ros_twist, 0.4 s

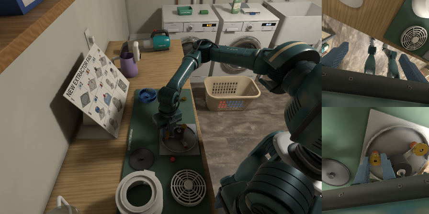R 462 -264 54, 1 1 -100, -97 -23 -1, 24. L 449 172 261, 0 0 -100, 0 -100 0, 110. Base. Camera 605 225 709, -17 -69 -70, -97 25 -2

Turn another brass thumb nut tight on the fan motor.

right_twist: {linear: {x: 0.000, y: 0.000, z: 0.000}, angular: {x: -0.01, y: 0.01, z: -1.68}}
right_gripper: {position: 0.018}
left_twist: {linear: {x: 0.000, y: 0.000, z: 0.000}, angular: {x: 0.00, y: 0.00, z: 0.00}}
left_gripper: {position: 0.110}
cmd_vel: {linear: {x: 0.000, y: 0.000}, angular: {z: 0.000}}
